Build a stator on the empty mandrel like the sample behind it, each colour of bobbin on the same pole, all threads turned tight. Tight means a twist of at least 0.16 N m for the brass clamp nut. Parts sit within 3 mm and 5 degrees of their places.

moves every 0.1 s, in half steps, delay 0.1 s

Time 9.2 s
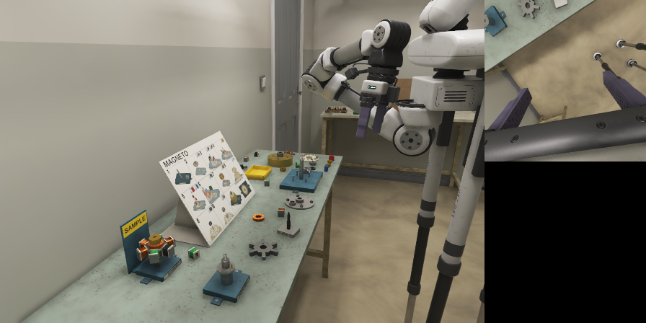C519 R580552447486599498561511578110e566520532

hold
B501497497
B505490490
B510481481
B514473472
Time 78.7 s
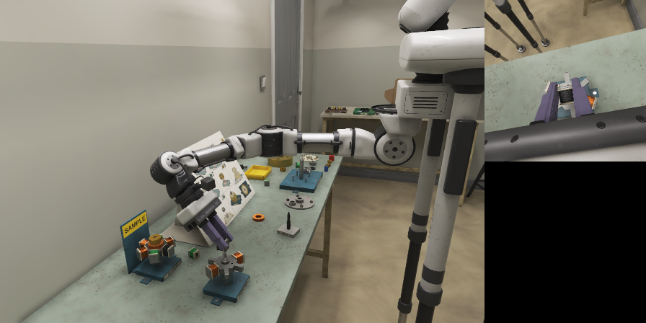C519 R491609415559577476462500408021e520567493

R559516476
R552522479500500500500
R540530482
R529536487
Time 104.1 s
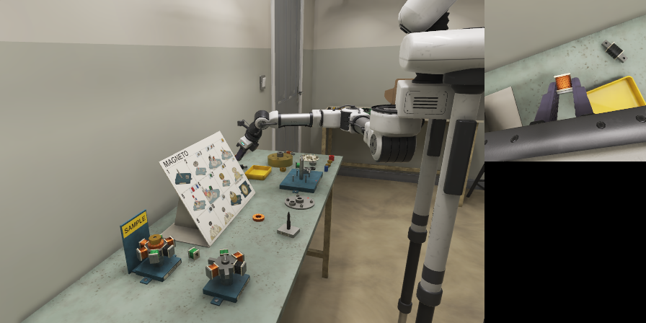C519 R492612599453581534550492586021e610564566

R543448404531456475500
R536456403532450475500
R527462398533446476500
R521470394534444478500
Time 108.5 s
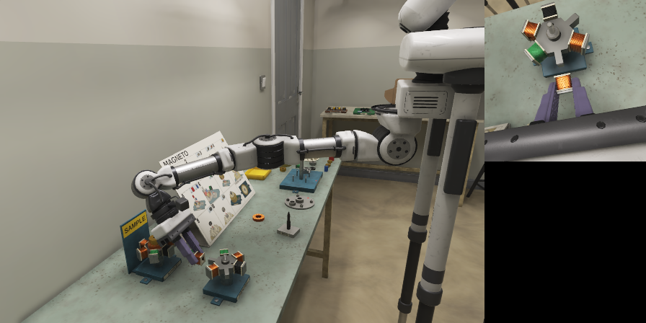C519 R470625423554582478462500408021e519570478

R508500499
R508500499
R509498496
R510500493
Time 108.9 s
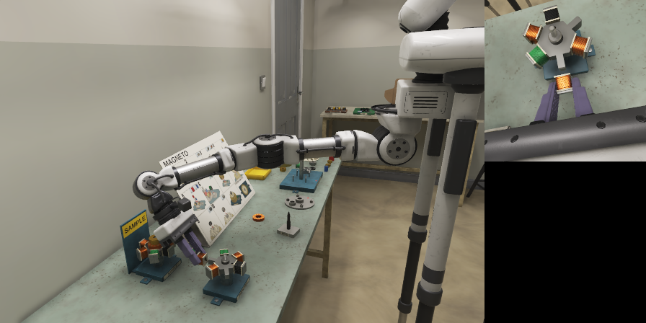C519 R471625423554581479462501407021e519570479

R509500496
R509500496
R507498497
R509500496
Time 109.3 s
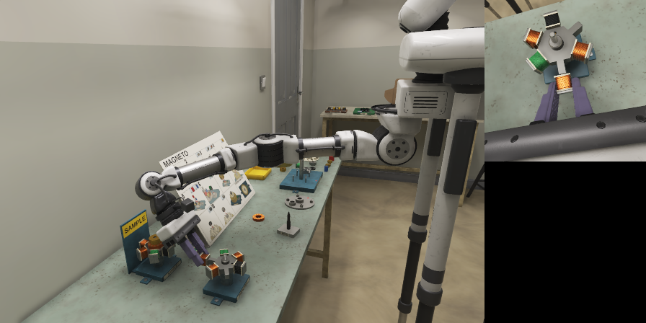C519 R473625422554581479462501407021e519570482

R509500496
R511500495
R509500496
R510500498
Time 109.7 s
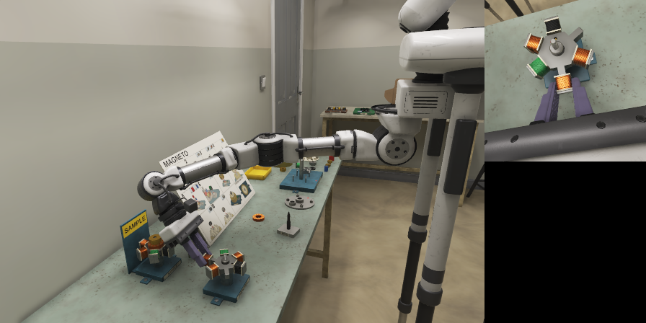C519 R475625421554581479462501407021e519570484

R510500498
R509500496
R509500496
R509500496
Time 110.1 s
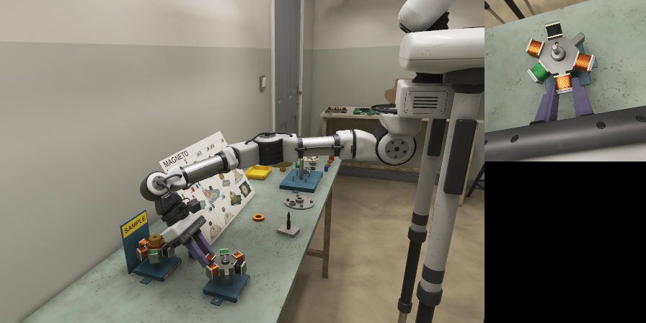C519 R477625420554581479462501407021e519570486

R509500496
hold
hold
R504502498499500498510
R504502498499500498509
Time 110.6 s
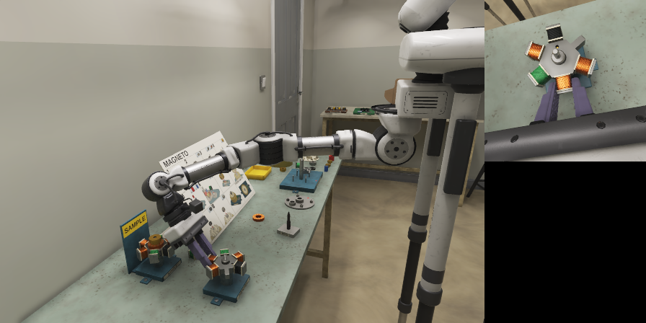C519 R478625420554581479462501407021e519570487

hold
hold
hold
hold
hold
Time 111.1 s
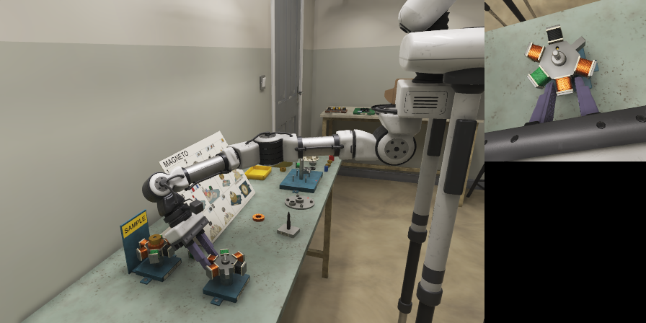C519 R479625419555581478462501407030e519571487

hold
R500492500
R500480500
R502458505
R502442514500500500508
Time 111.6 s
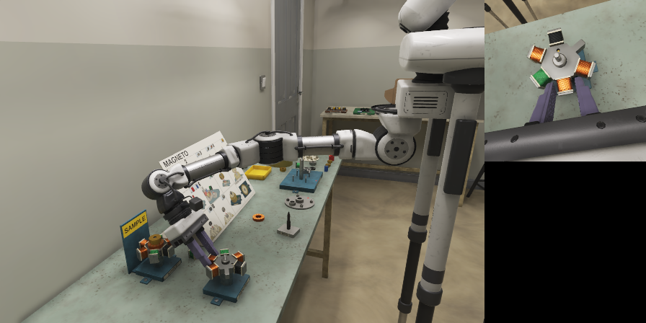C519 R479622419555581478462501407030e519570487

R476446544
R449462568504504500500
R444482571524528505500
R457496556543552509500
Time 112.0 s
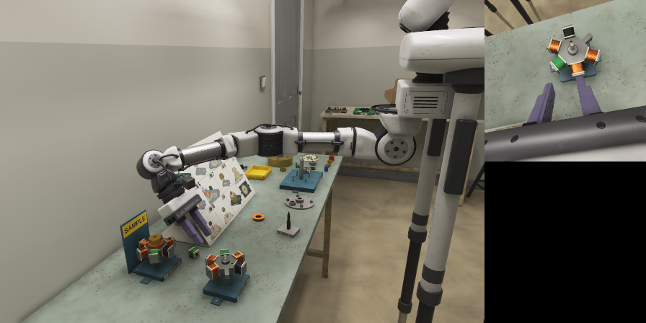C519 R472612430553582479459503409038e520565489

R472504541557572514500e507454530
R480506529560582517500e511448530
R483506525555588521500e514442531
R485504524550592524500e515446528
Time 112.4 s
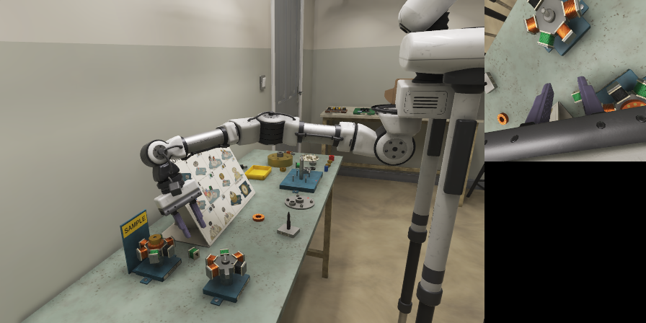C519 R466613437535593490418526449038e521556493

R485504526543594527500
R485506524540594530500
R485508526534596533500
R486510524528596538500
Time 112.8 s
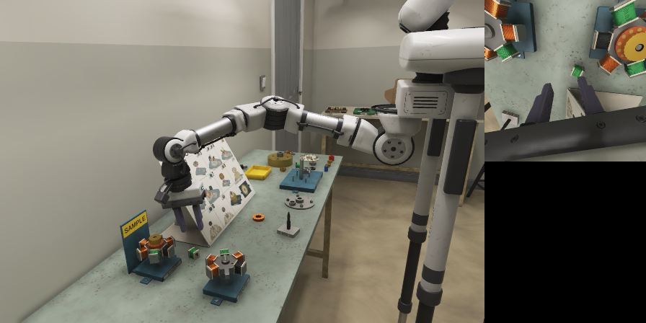C519 R463614443513599504403512519038e524545499

R488512523522596540500e515468515
R490514517518596545500e509488516
R492516512510596548500e506494513
R492518508506594552500e503504512
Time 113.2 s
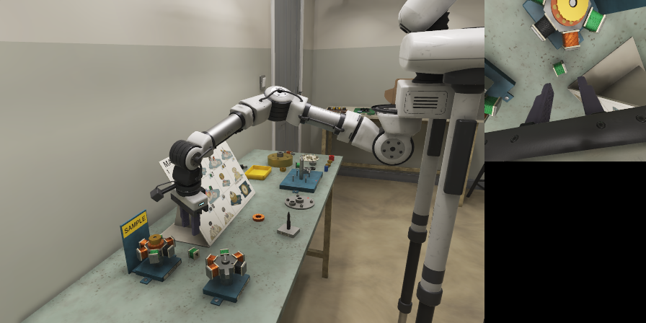C519 R461617447490598518439480577038e527538501

R496518506500592555500e500504504
R499518503495590557500e496512502
R500516500488588562500e496514500
R502516499485584564500e493516494
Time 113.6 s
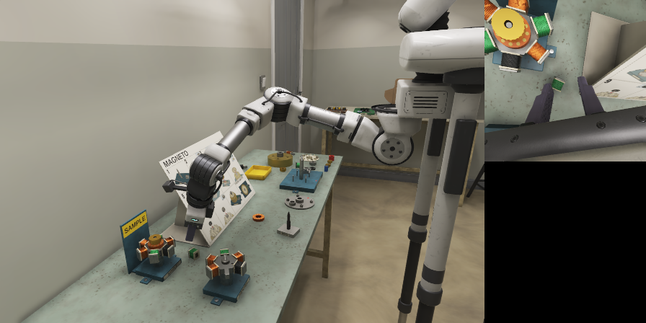C519 R460620448467589531510471595038e527539503

R506518499481574561500
R508522499482560554500
R507524501489536534500
R504520498495514513500
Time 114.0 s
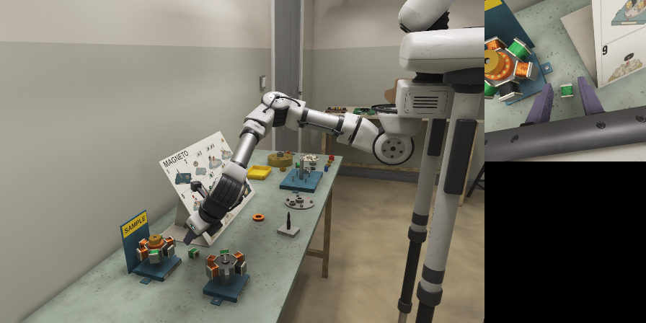C519 R461624448450577540560498580038e526542501

R501510502
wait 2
R500500500
R498502501
R491508504499502498500
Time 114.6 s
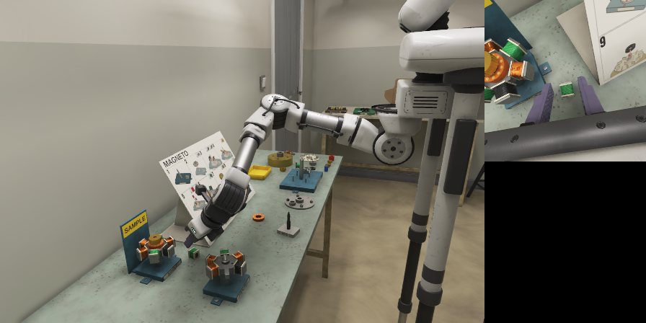C519 R462626448449576541563500578038e525544500

R484516509
R486522508
R492526506
R495528504
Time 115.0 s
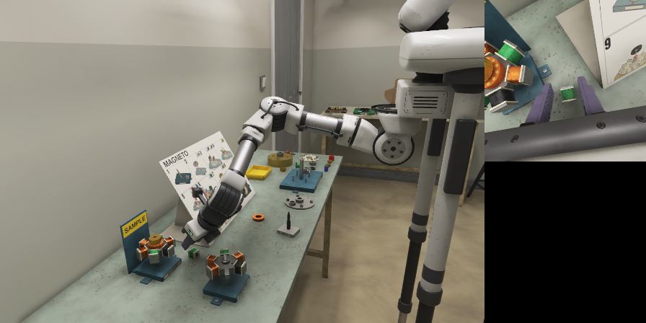C519 R459629449451577541563500577038e524546500

R498528501
R500522500
R500516500
R500508500
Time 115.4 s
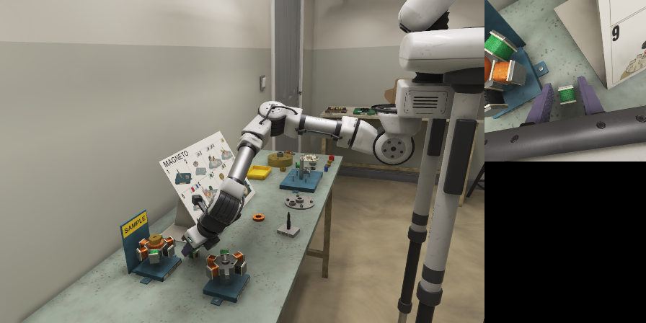C519 R459635450450577541563500577038e523550500

hold
hold
R500500500499500498462
hold
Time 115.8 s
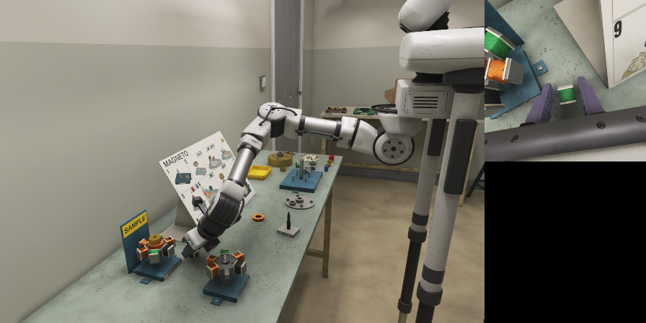C519 R459636450450577541563500577038e523550500

hold
hold
hold
hold
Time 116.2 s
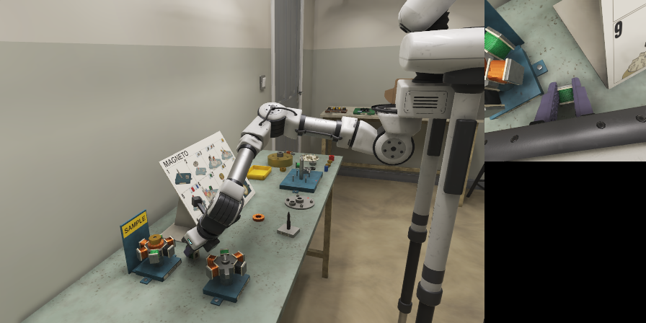C519 R458636450451577541563500577021e523550500

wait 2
R500494500
R502484499500498500500
R509466490500492496500
R518452481501482487500
R526452475500460471500
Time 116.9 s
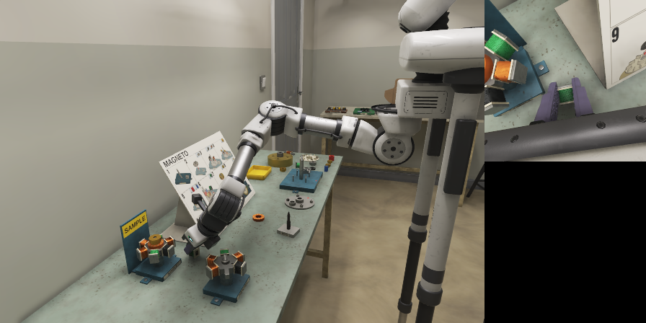C519 R459633449451578539561499579021e524548501

R532462473497438460500
R533470472497424458500
R534472474494418461500
R536472473492416467500
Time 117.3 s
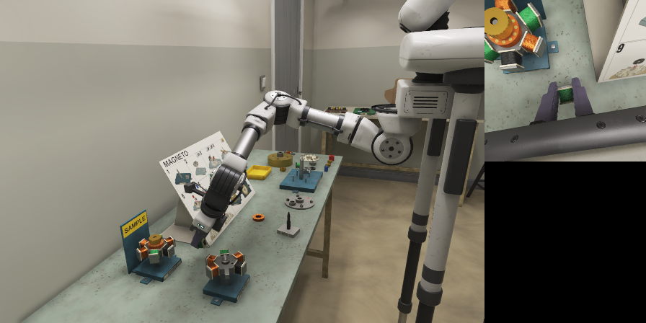C519 R465624444459589521524488596021e528541508

R535472471488414473500
R536472468484414479500
R535470469480412485500
R534468467479412492500
